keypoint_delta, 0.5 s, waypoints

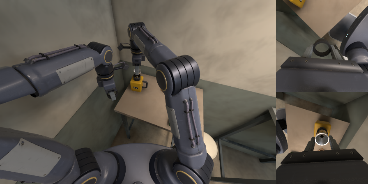R -6 417 504, 0 100 0, 1 0 100, 48. L -133 420 324, 0 100 0, 34 0 -94, 57. Base. Camera 1408, 0 78 62, 100 0 0

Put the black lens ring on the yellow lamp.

R499530500500499512499499488 L500500500496500511504500490 B500500500
